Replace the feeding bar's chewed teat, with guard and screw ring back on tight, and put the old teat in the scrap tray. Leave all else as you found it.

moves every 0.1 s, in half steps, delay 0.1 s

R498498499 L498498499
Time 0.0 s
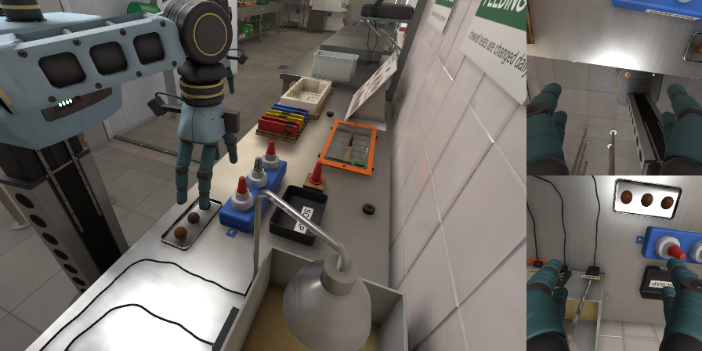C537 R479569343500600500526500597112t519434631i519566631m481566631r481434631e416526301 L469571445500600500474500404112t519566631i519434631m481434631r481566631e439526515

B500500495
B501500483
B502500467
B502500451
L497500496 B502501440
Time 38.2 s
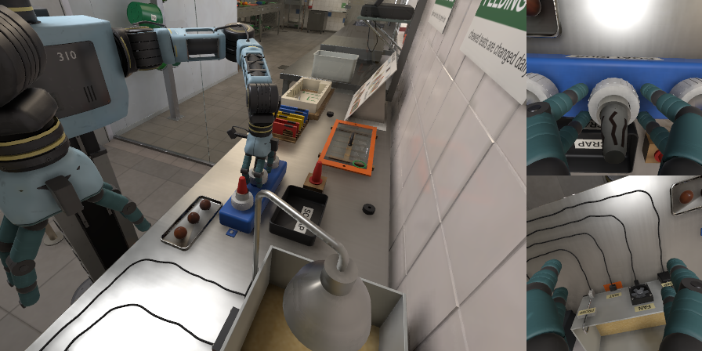C537 R447569303500600500561500579112t519434631i519566631m481566631r481434631e373527290 L501610399500600501537500593054t519535631i519465631m481465631r481535631e482539471

Lt500495500i500505500m500505500r500495500
Lt500495500i500505500m500505500r500495500
L497498501500498500500t500495500i500505500m500505500r500495500
L497498501500494500500t500495500i500501500m500505500r500495500
L497500501500488500500t499500500i500499500m500501500r500495500
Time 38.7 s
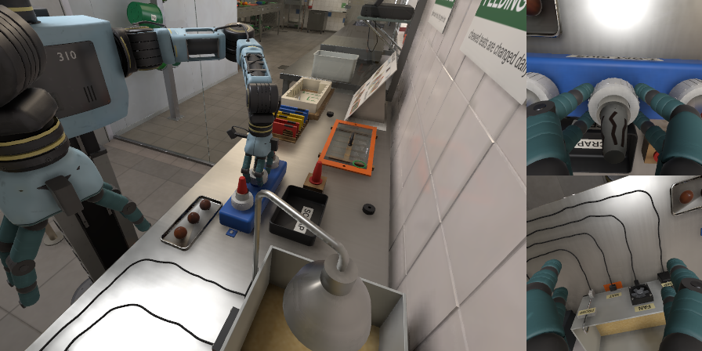C537 R447569303500600500561500579112t519434631i519566631m481566631r481434631e373527290 L501610399500600501535500594043t519529631i519470631m481471631r481529631e482539471

L497500501500472500500t500495499i500508499m500508499r500493499
L497498501500450500500t500486496i500523494m500522494r500480494
L496498500501420498500t500477492i500535487m500534486r500469487
L497498501501392498500t500476491i500536485m500536484r500467485e501498498
L497498501501374498500i500534485
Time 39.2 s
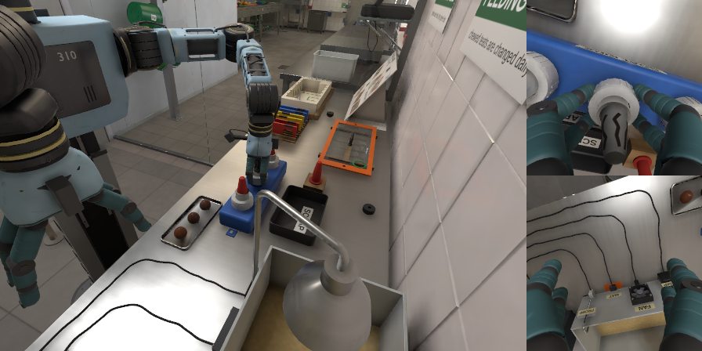C537 R447569303500600500561500579112t519434631i519566631m481566631r481434631e372527290 L501610399500600501504499600038t519527631i519473631m481473631r481525631e482539472

L494498499500366500500m500532486r500469486
L494496499500362500500e501500498
L490496497500360500500m500529488r500474489
L486494493500360500500m500526488r500476488
L484494487501360498500e502498492
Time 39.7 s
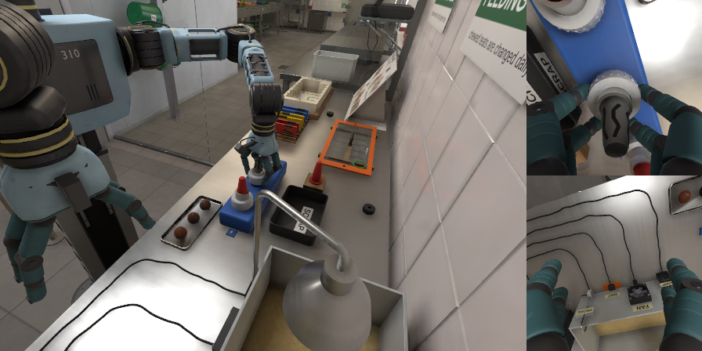C537 R449569304500600500561500579112t519434631i519566631m481566631r481434631e372526290 L502611401499600500422499563047t518532630i519469631m481487627r481510627e482539472

L485490481501360498500m500515492r500487492e504496493
L486488479501360498500e504496493
L491488478502362496500e504498493
L496490478499366497500e503494490
L501498485501368498500r500494496
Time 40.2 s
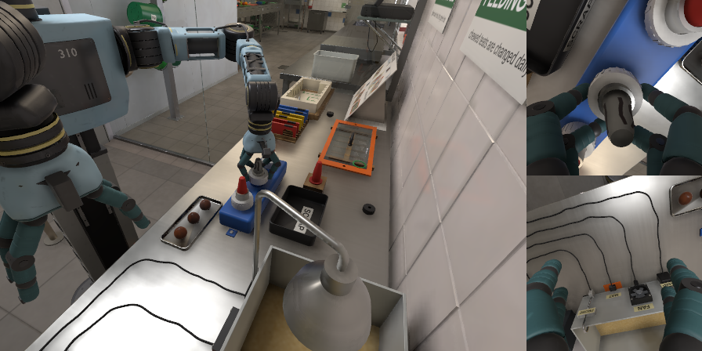C537 R447569304500600500561500579112t519434631i519566631m481566631r481434631e372526289 L500610401499600501405500470048t519533631i519469631m481492626r481502623e482539472

L504500488498368499500
L504500493499368497500
L505500494499374497500
L505500494499410497500
hold
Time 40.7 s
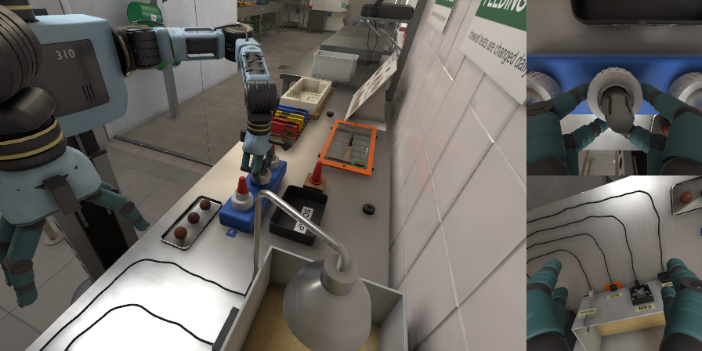C537 R447569303500600500562500579112t519434631i519566631m481566631r481434631e373526290 L500609399499600501468501405048t519532631i519469631m481492626r481502622e482539471

hold
hold
L505500498498498499500
hold
hold
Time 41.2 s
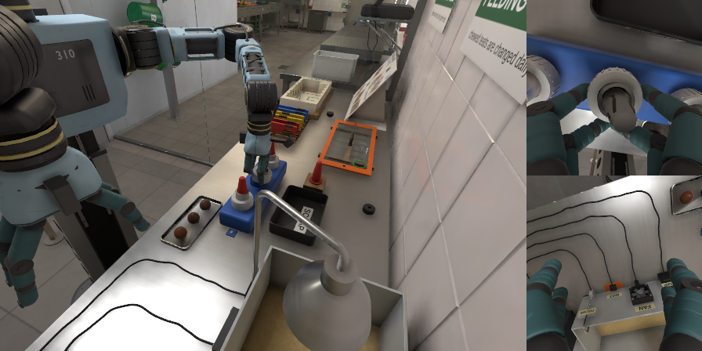C537 R447569303500600500561500579112t519434631i519566631m481566631r481434631e373526290 L500609399499600501481501402048t519532631i519469631m481492626r481502622e482539471

L500502500
L495502502
L489500504
L485500504
L482498504t499474492i500535487m500510495r500497499
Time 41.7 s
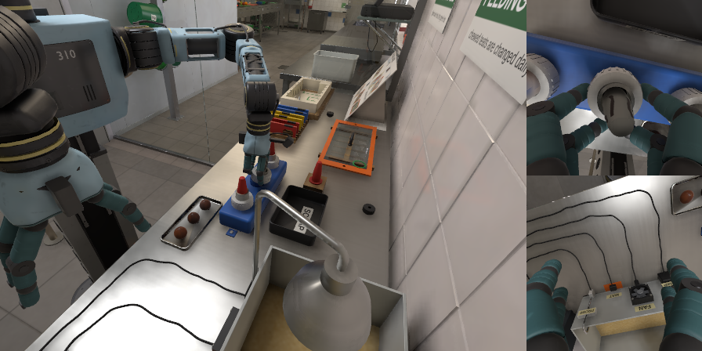C537 R447569303500600500561500579112t519434631i519566631m481566631r481434631e373526290 L499609399499600500481500402048t519532631i519469631m481492626r481502623e482539472

L482496504t499478495i500529491m500504498r500503502
L485496504
L490498502
hold
hold
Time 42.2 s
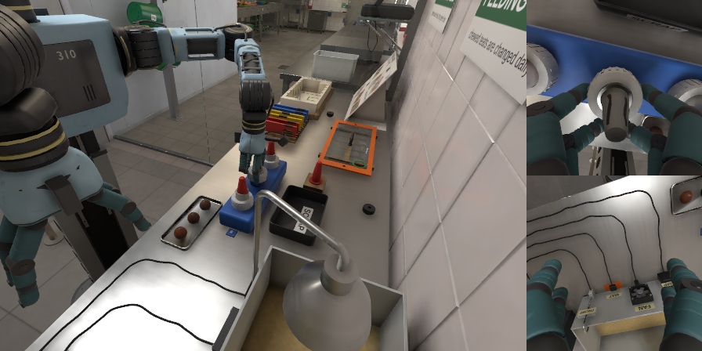C537 R447569303500600500561500579112t519434631i519566631m481566631r481434631e372526290 L497609400500600500481500402048t519533631i519468631m481491626r481503623e481539474

hold
L497484501
L497468501
L497442501
L496420500e497472501
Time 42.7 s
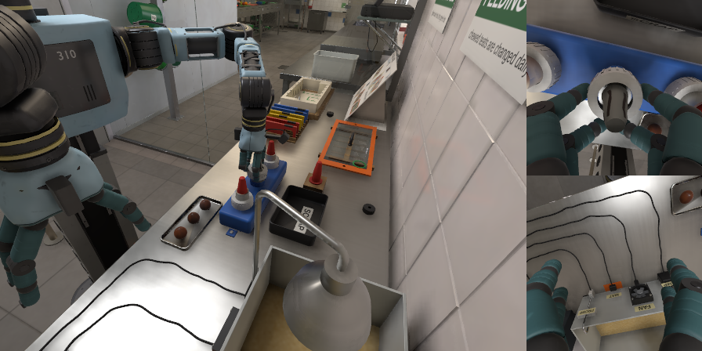C537 R447569303500600500561500579112t519434631i519566631m481566631r481434631e372526290 L496606400500600500481500402048t519533631i519468631m481491626r481503623e481539474

L497400501
L498386499t500475494i500532489m500508497r500499500
L497390501t500473492i500536487m500511495r500496498
L500404504t500471491i500539484m500514493r500493496
L511432519t499471491
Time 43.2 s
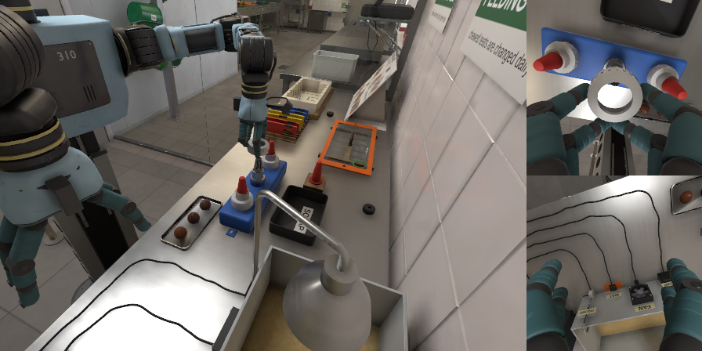C537 R447569303500600500561500579112t519434631i519566631m481566631r481434631e372526290 L496585400500600500481500402048t520533631i519469631m481492626r481503623e480533475

L523458539r500493497
L540486563
L553504582t499473493i500535487m500509495r500497499
L561520598t499478495i500529491m500504498r500502502
L564530604t499476493i500532489m500507496r500499500
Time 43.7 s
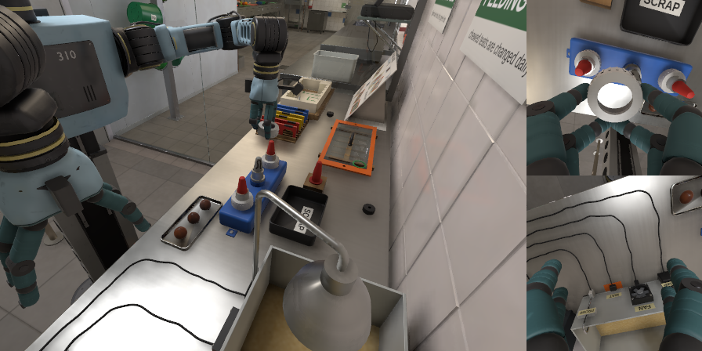C537 R447569303500600500561500579112t519434631i519566631m481566631r481434631e372526290 L504579411499600500481500402048t519532631i519469631m481492626r481503623e477534481

L566538605t499473492i500536486m500510494r500496498
L566542605t500471491i500539484m500514492r500493496
L566546605
L564550604m500513493
L562556599t499471491
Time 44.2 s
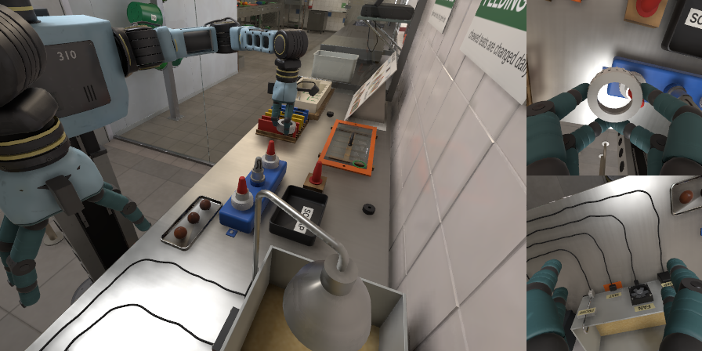C537 R447569303500600500561500579112t519434631i519566631m481566631r481434631e372526290 L519588433499600500481499402048t520532631i519469631m481492626r481503623e470539491

L560562595
L550566579
L538570562
L522580536
L509594518
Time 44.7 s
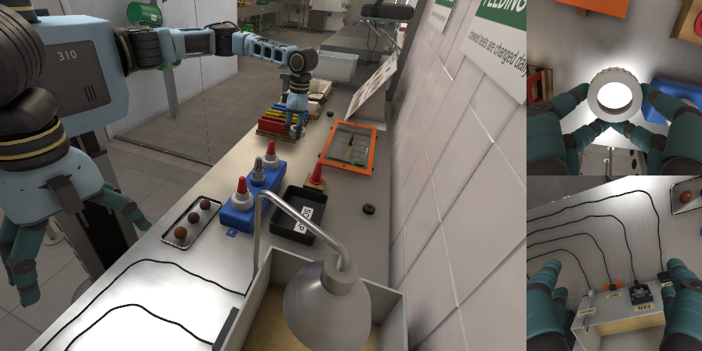C537 R447569303500600500561500579112t519434631i519566631m481566631r481434631e372526290 L530601450499600500481499402048t519532631i519469631m481492626r481503623e467541493

L500600504
L497600501
L496582498
L496564500e516504486
L496542498e513500488
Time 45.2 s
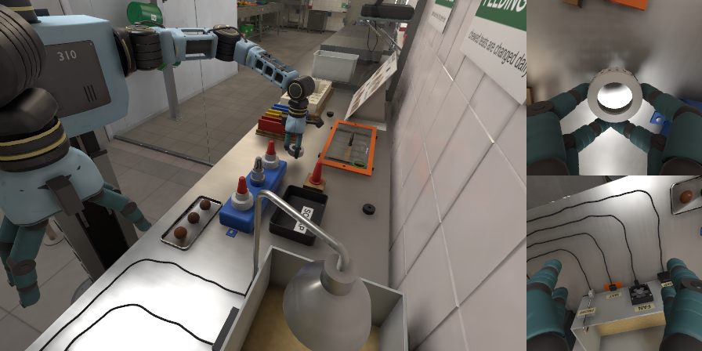C537 R447569303500600500561500579112t519434631i519566631m481566631r481434631e372526290 L531621451499600500481500402048t519532631i519469631m481492626r481503623e469543491

L497526501e509498491
Lt499474493i500535487m500510495r500497499
Lt499478495i500529491m500504498r500503502
L498500499
L498498499501500498500
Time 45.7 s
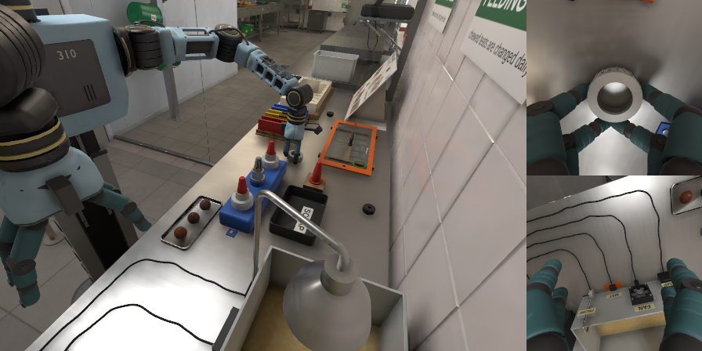C537 R447569303500600500561500579112t519434631i519566631m481566631r481434631e372526290 L531626452499600500481500402048t519533631i519468631m481492626r481503623e471543490

Lr500502501
hold
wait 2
L496500498t500483497i500522495m500503499r500501501
Lt500494499i500508498m500501499
Lt500501500i500499500m500499500r500501500
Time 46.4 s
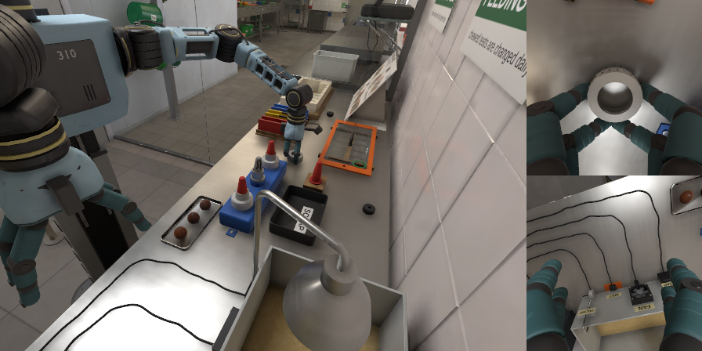C537 R447569303500600500561500579112t519434631i519566631m481566631r481434631e372526290 L531626451500600501481500402049t519533631i519468631m481491626r481504623e471543490

L497496501t500503500i500497500m500497500r500503500
L497482501t500505500i500496500m500495500r500506501
L497462501t499509500i500491500m500479504r500529507
L496432498m500477504r500533507
L496408498t499502500i500498500m500479504r500526506
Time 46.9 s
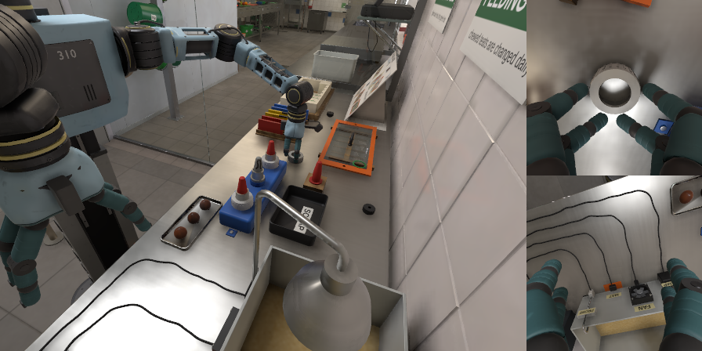C537 R447569303500600500561500579112t519434631i519566631m481566631r481434631e372526290 L531623451500600500481500402062t519540631i519462631m481481628r481516627e470543490

L496390498t500496500i500502500m500487502
L495386497r500505501
L488394485r500503500
L478410469499502502500m500498500r500502500
L460422442499504502500
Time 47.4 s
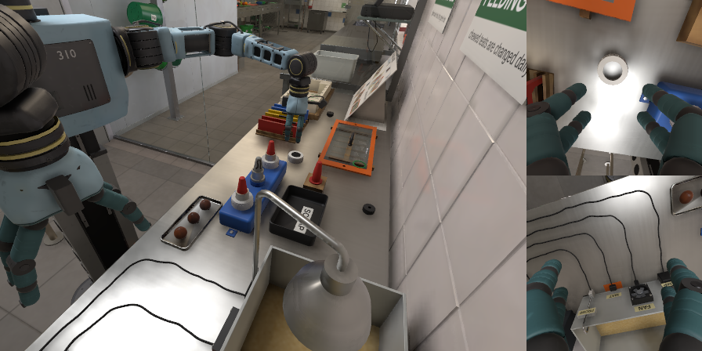C537 R447569303500600500561500579112t519434631i519566631m481566631r481434631e372526290 L530601450501600500481500402060t519538631i519462631m481464631r481536631e467541494

L444430420
L432436403502506501500
L425442395502506501500
L423448390499508502500
L422454389499506502500e532478458
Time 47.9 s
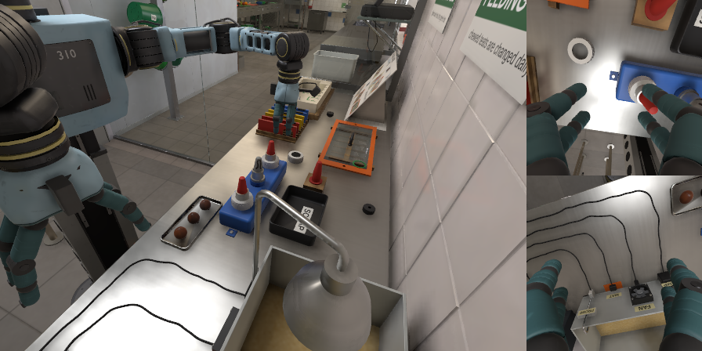C537 R447569303500600500561500579112t519434631i519566631m481566631r481434631e373526290 L518587432501600501477501403060t519538631i519462631m481463631r481537631e469539492

L421460386499506502500e539474450
L420464388499506502500e540470444
L422476392499506502500e539474441
L429488401499506502500e535474439
L445508423
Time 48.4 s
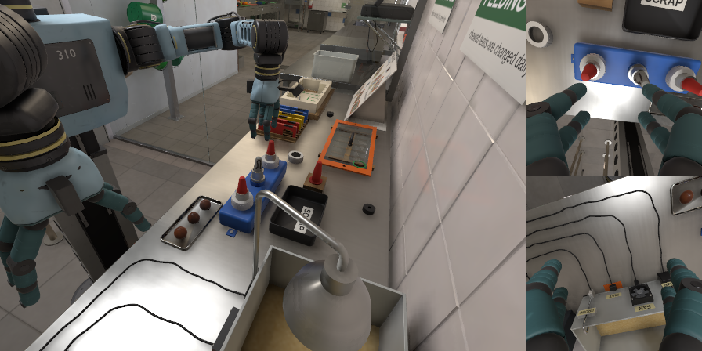C537 R447569303500600500561500579112t519434631i519566631m481566631r481434631e373526290 L502580409500600501473501404060t519538631i519462631m481463631r481537631e476534482

L460530446499504502500
L477560470
L488586487
L495604497
L497606501
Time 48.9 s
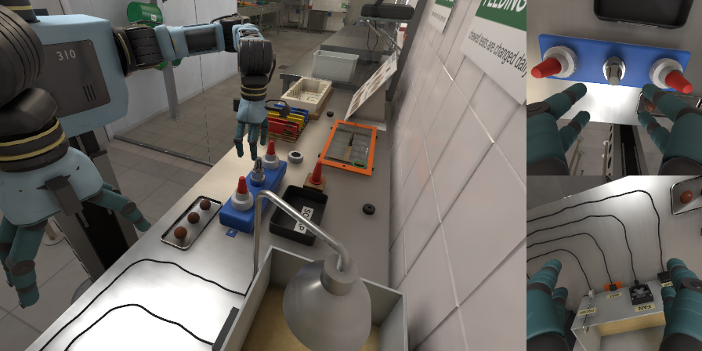C537 R447569303500600500561500579112t519434631i519566631m481566631r481434631e372526290 L496590400500600501471501404060t519538631i519462631m481463631r481537631e480534475

L496590503
L496568503
L496540503
L497518501
hold
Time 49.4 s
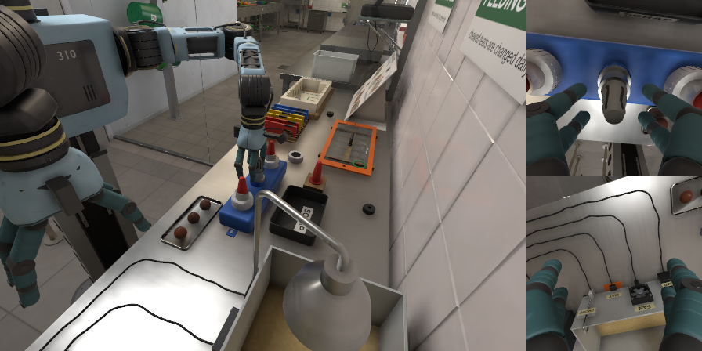C537 R447569303500600500561500579112t519434631i519566631m481566631r481434631e372526290 L496606400499600501471500404060t519538631i519462631m481463631r481537631e481539474

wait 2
Lt500488500i500511500m500512500r500488500
L498498499500498500500i500512500
Lt500488500i500512500m500512500r500488500
Lt500489500i500513500m500512500r500489500
L497498501500498500500t500496499i500506499m500506499r500495499
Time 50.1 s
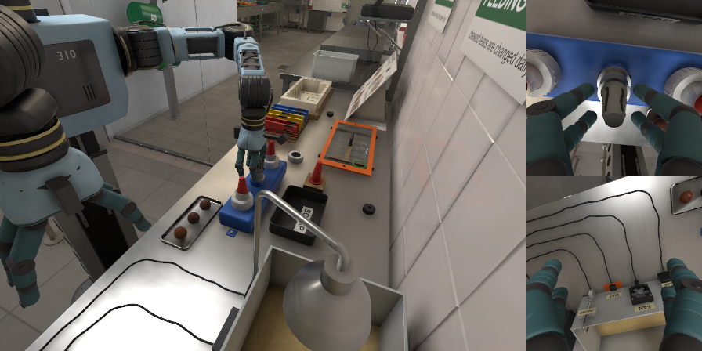C537 R447569303500600500561500579112t519434631i519566631m481566631r481434631e372526290 L496607400499600500471500404039t519527631i519472632m481473631r481527631e481539474

Lt500496500i500505500m500504500r500496500
Lt500497499i500505498m500504499r500497499
L497498501501498498500t500492498i500512496m500509497r500491497
Lt500489496i500518494m500515495r500485495
L498498499500498500500t500488496m500513495
